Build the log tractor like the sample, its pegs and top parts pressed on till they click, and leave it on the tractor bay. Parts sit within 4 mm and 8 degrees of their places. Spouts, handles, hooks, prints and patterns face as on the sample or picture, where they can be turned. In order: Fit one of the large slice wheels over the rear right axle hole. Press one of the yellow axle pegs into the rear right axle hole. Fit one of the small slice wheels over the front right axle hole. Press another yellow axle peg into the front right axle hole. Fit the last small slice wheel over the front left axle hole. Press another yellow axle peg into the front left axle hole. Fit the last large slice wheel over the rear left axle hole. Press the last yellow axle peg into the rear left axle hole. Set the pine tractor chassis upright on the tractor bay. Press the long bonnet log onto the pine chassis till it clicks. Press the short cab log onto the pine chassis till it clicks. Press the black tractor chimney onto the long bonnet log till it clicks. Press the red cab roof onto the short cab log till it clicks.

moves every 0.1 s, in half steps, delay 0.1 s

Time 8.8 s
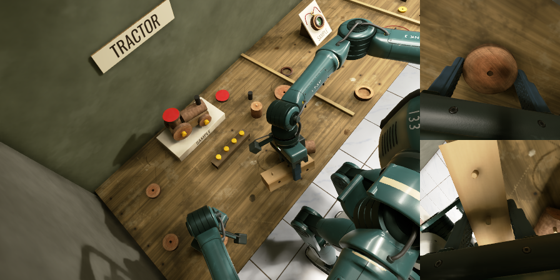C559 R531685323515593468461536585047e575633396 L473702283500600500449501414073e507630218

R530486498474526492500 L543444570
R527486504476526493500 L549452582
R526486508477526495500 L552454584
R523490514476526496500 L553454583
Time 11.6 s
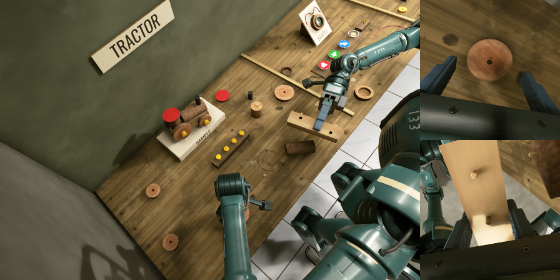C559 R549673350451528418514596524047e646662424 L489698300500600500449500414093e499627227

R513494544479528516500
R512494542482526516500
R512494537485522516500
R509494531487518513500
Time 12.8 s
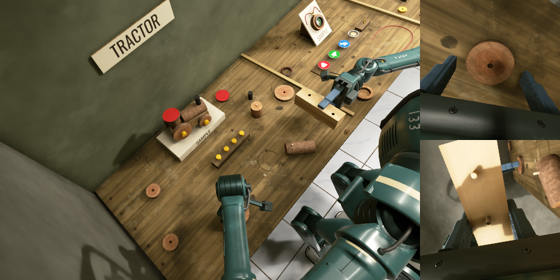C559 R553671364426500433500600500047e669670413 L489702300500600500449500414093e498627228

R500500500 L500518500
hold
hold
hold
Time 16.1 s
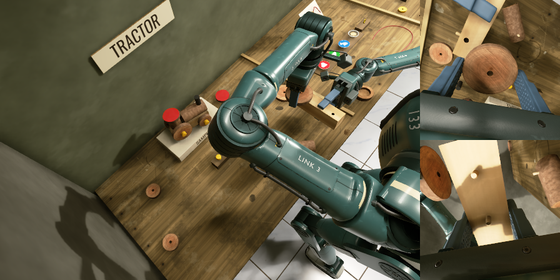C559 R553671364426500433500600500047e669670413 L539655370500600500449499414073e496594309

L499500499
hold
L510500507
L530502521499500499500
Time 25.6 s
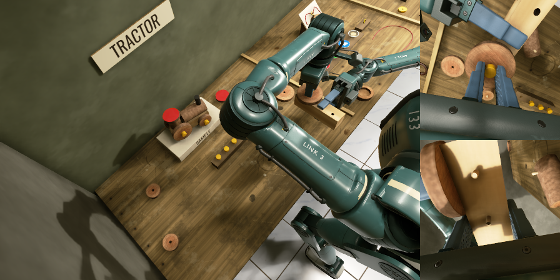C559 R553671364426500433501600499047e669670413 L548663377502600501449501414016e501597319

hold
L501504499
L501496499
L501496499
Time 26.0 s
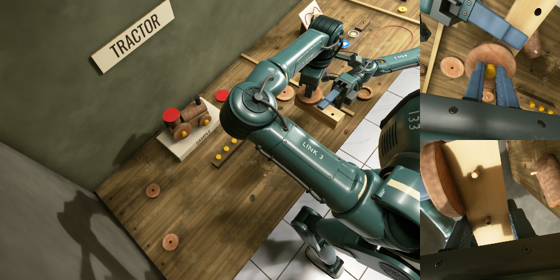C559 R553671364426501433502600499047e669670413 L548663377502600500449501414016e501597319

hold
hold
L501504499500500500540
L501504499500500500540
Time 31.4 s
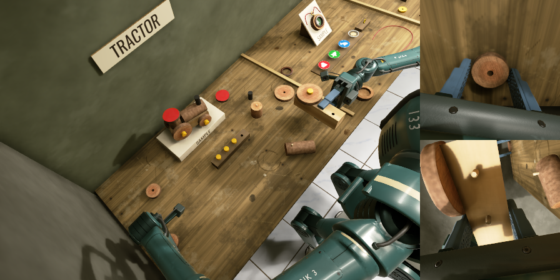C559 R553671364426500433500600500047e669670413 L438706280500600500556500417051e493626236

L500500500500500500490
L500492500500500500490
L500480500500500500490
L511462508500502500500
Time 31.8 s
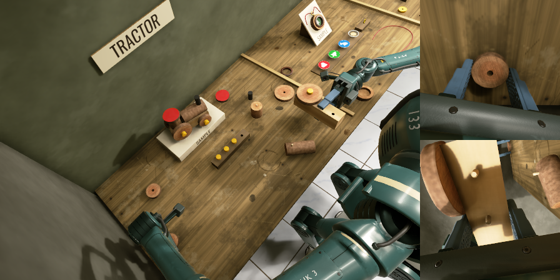C559 R553671364426500433500600500047e669670413 L438705280500600500556500417050e493626236

L530444524500508500500
L549440539500514500500
L567448554501520499500
L577458561501524499500
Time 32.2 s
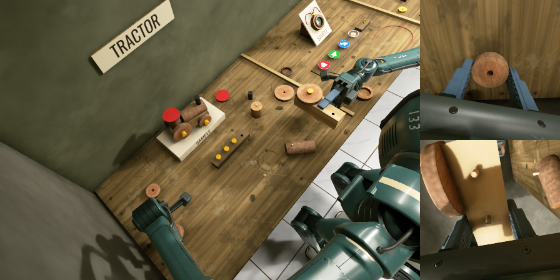C559 R553671364426500433500600500047e669670413 L445693286499600500549500413050e495625232

L581460566500524500500
L581458566500524500500
L580458564500524497500
L580460564500524497500e486480526
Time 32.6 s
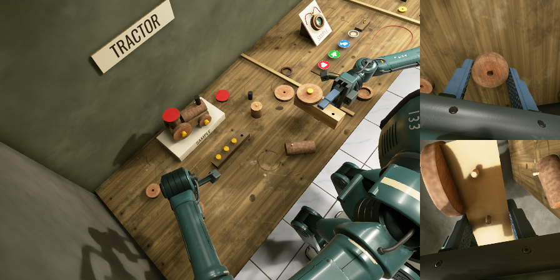C559 R553671364426500433500600500047e669670413 L463684300499600500532500405050e495624232

L580460564501524499500e482474533
L580458567501524499500
L580460564501524499500
L581462563501524499500
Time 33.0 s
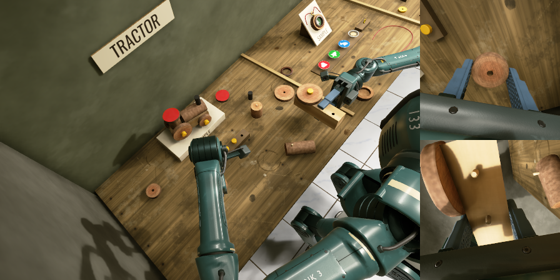C559 R553671364426500433500600500047e669670413 L480675314500600500514500401050e491619239

L583462564501524499500
L584464563500524497500e481458568
L587466560500524497500
L590470557500524500500
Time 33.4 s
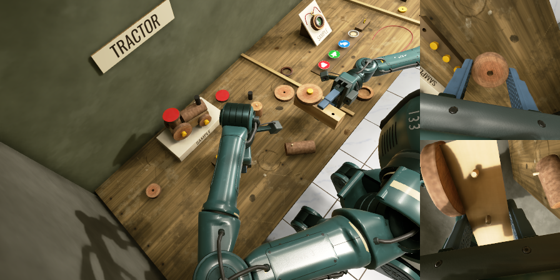C559 R553671364426500433500600500047e669670413 L498667328501600500496500400050e486612252

L593474554501524499500
L595476554501526499500e500460586
L598480551501526499500e507458593
L598482548501524499500e514464595
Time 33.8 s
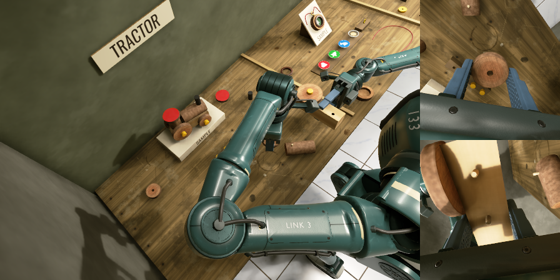C559 R553671364426500433500600500047e669670413 L519661340500600500477500403050e485603271

L600484547501524499500e521468599
L601486546501524499500e529470599
L601486546501524499500e535474599
L591486541501522499500e539478589
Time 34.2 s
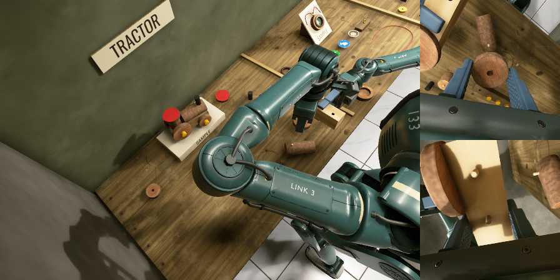C559 R553671364426500433500600500047e669670413 L541658350500600500459500409050e489596292

L578488535501518499500e539482575
L553494523499512499500e530488549
L523498511e513498521
hold
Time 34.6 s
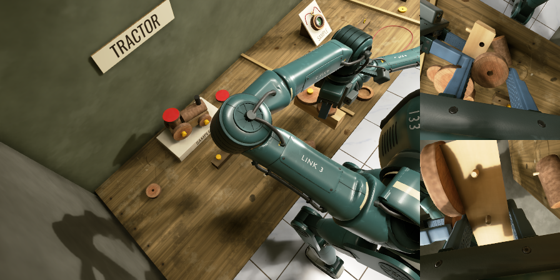C559 R553671364426500433500600500047e669670413 L555656357501600500449500414050e497591309

L499498499501500499500
hold
L500500500
L509504503
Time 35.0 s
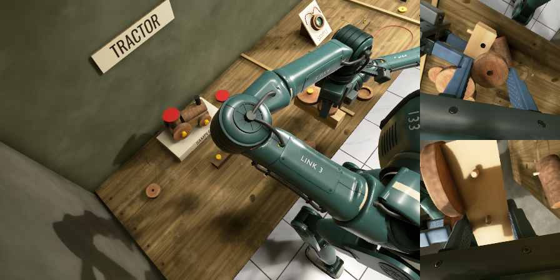C559 R553671364426500433500600500047e669670413 L555656357502600500449501414050e497592309

L527506504
L534512505
L527520504
L513526501
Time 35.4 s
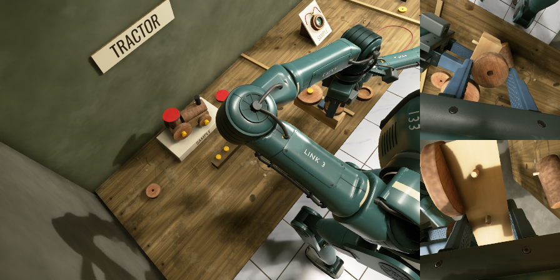C559 R553671364426500433500600500047e669670413 L560658358501600500449501414050e500592313

L504526501
L500524500
L501522499
L501518499
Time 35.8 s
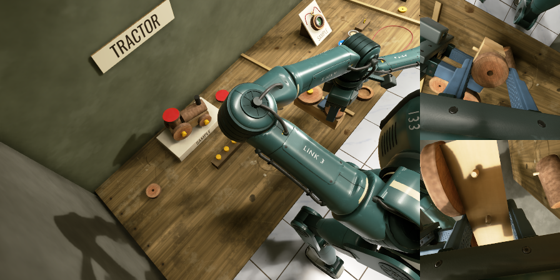C559 R553671364426500433500600500047e669670413 L561663358501600500449501414050e500594316

hold
hold
hold
L500500500500500500515
hold
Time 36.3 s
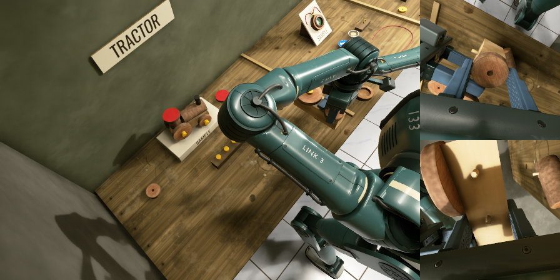C559 R553671364426500433500600500047e669670413 L561665358501600500449501414050e500595316

L500498500
L500494500
L500480500
L496466499
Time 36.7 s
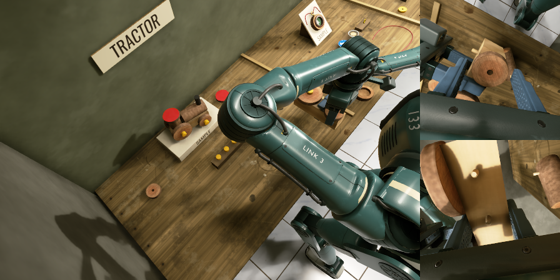C559 R553671364426500433500600500047e669670413 L561664358502600500449501414065e500595316

L473460496500494500500
L445464494500490500500e477486449
L421482490499486501500
L405504488499482501500
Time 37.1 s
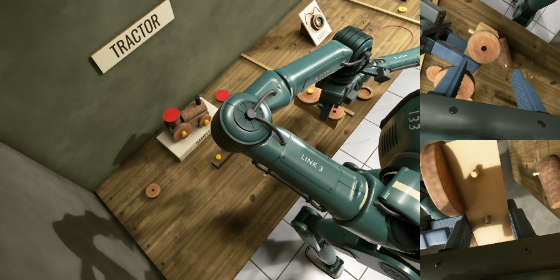C559 R553671364426500433500600500047e669670413 L553656357501600501453501412065e497592310

L402522491500480500500
L404532495501480501500
L407542501500480503500
L410552507499480501500
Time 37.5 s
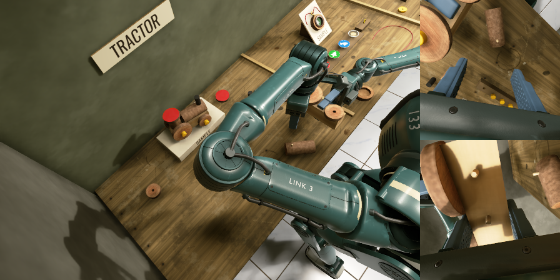C559 R553671364426500433500600500047e669670413 L532661355501600501467501406065e489597296

L415558509499480501500e484530476
L415560509500480503500
L417558511501480501500
L417558511500480500500
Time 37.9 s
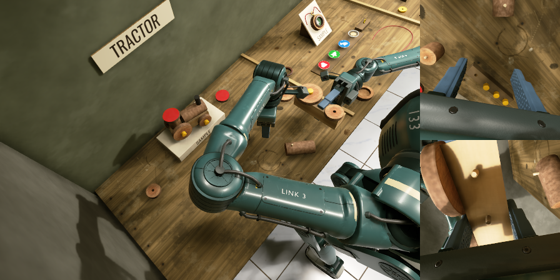C559 R553671364426500433500600500047e669670413 L513674357500600500482500402065e485605289

L415558509499480501500
L419556508500482503500
L431548508501484501500
L445538508500486500500
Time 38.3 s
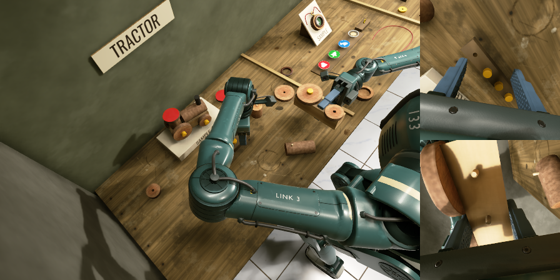C559 R553671364426500433500600500047e669670413 L495687359500600500496500400065e483613288

L469522503
L492506500501498501500
hold
L501498501
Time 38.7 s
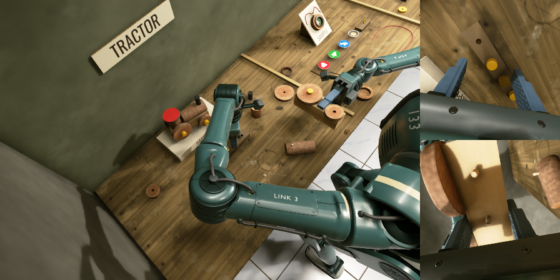C559 R553671364426500433500600500047e669670413 L490691359500600500501500400065e483616288

L500502500500500500465
L497514497
L496526493499500501500
L497530494e500506503
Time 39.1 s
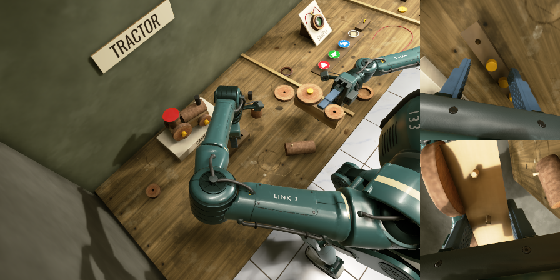C559 R553671364426500433500600500047e669670413 L489693359500600500501500400051e482617288

L501528499e500504503
L500516500
hold
hold
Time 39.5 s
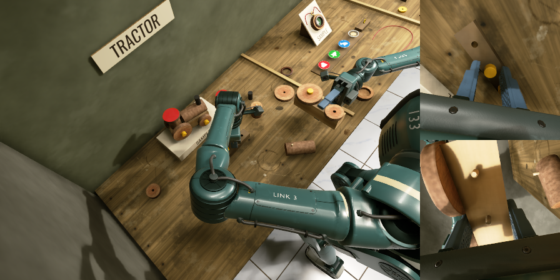C559 R553671364426500433500600500047e669670413 L489697359500600499501499400030e482618289

hold
L501500501500500500470
hold
hold
hold
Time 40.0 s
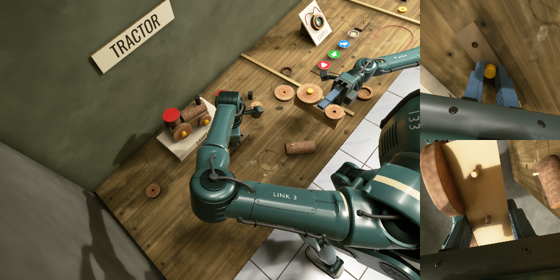C559 R553671364426500433500600500047e669670413 L489697359500600499501499400017e482618289

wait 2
L500492500
L500480500
L500470500
L500462500
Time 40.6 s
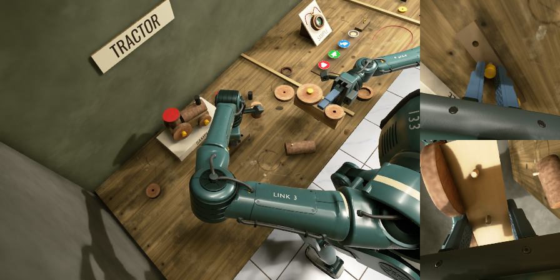C559 R553671364426500433500600500047e669670413 L489696359500600499501499400016e482617288

L510448498500502500500
L527434498500506500500
L548428499500510500500
L569432501500516500500
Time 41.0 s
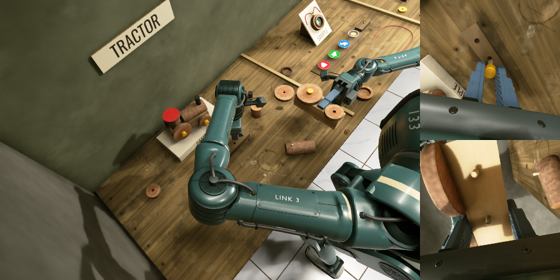C559 R553671364426500433500600500047e669670413 L492685359500600500499500400016e483613287

L582436499500520500500e511460511
L583438498499520499500
L585438499500520497500
L585438499499520499500
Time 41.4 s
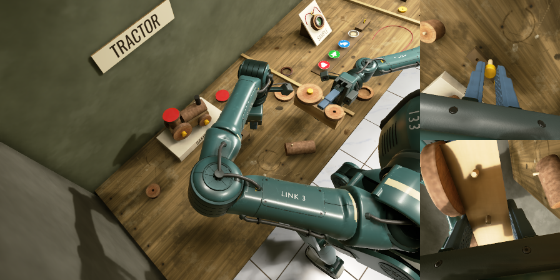C559 R553671364426500433500600500047e669670413 L508670359499600500486500401016e485604288

L585438499499520499500
L588440499500520500500
L591450499501520499500e526460534
L595462498500520497500e530464541
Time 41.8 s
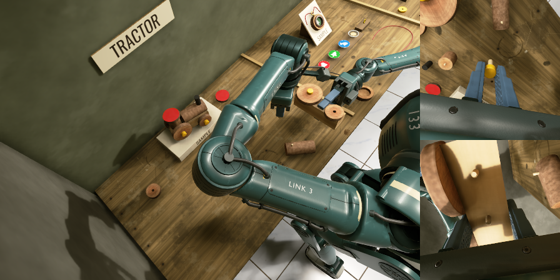C559 R553671364426500433500600500047e669670413 L527656358499600500471500404016e489597295

L602474499499522499500e534470551
L602488499500520500500e537476556
L596494499501518499500e539480555
L581498498500516497500e534484548
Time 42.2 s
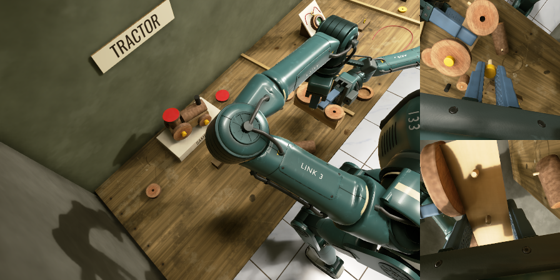C559 R553671364426500433500600500047e669670413 L549650358499600500456499410016e497589305

L557500499499510499500
L525500500500504500500
L506500500
hold
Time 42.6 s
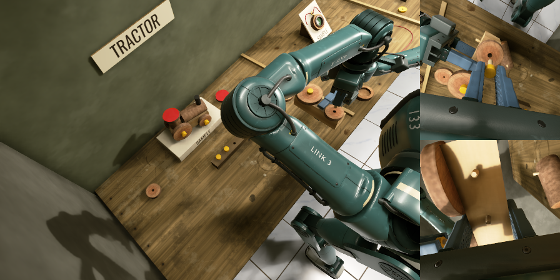C559 R553671364426500433500600500047e669670413 L561650358500600499449499414016e502587313

hold
L503516500
L504532499
L500530500
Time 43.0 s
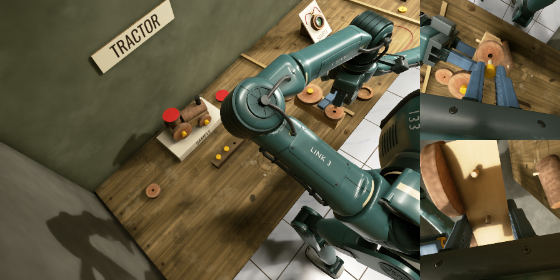C559 R553671364426500433500600500047e669670413 L561651358500600500449500414016e502587313

L496520501
L500514500
L503514500
L500514500
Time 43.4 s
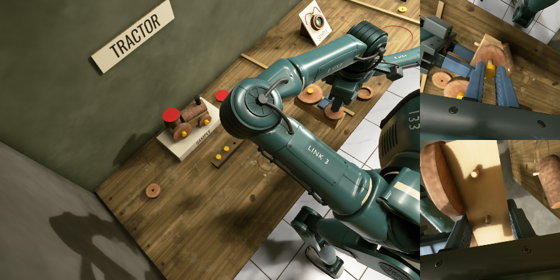C559 R553671364426500433500600500047e669670413 L561656358500600500449500414016e502589315

L497516500
L497526500
L500534500
L501526499
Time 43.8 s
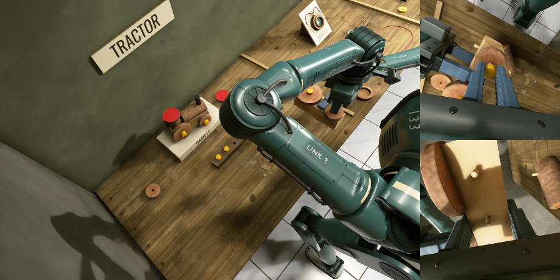C559 R553671364426501433500600501047e669670413 L561660358500600500449500414016e501591316

hold
hold
hold
L500512500
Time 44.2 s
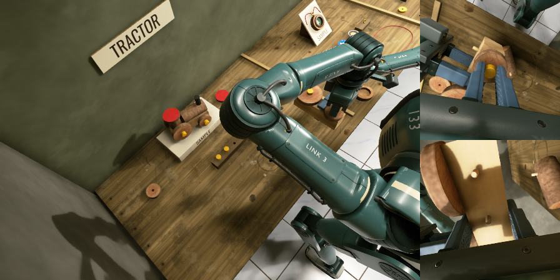C559 R553671364426501433500600501047e669670413 L561662358500600500449500414016e501592316

L500518500
L500518500
hold
L499506499
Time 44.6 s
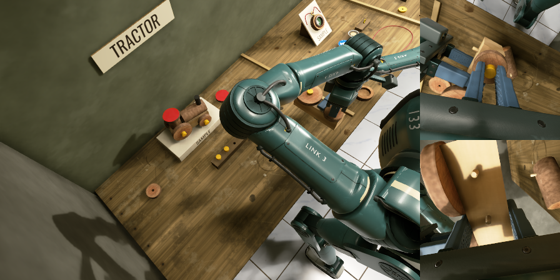C559 R553672365426501433500600502047e669670413 L562663358500600500449500414016e501593317

L499498499499500499500
L499498499
L500502500
hold
